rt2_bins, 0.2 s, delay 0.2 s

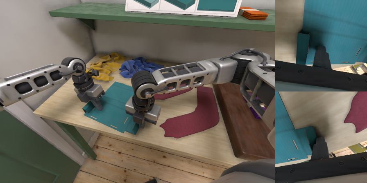R 329 -117 19, -1 -1 -100, -68 -73 1, 0. L 473 37 14, -17 -18 -97, -66 -71 24, 0. Base. Head -18 45. Camera 116 -26 430, 68 -23 -70, -32 -95 0

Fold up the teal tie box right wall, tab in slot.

0 133 134 137 128 128 128 255 128 128 128 128 128 128 255 128 128 128 128 128
